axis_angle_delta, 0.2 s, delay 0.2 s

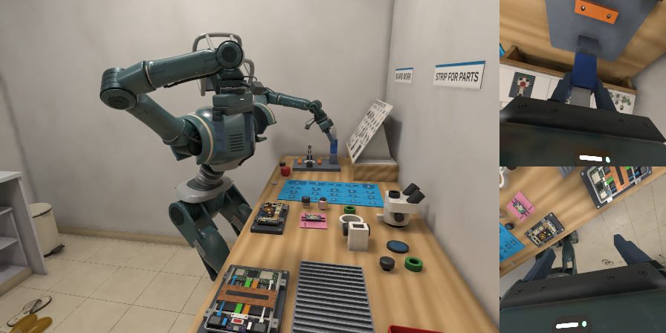R 337 -343 332, 0 0 -100, 0 -100 0, 110. L 292 586 144, 42 17 -89, -38 92 -1, 42. Base. Camera 774 -933 484, -54 79 -29, 84 55 -5

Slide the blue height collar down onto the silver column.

right position: 0.0 0.0 0.0
left position: -0.1 0.0 -1.6; gripper: 3.2
base: 0.0 0.0 0.0
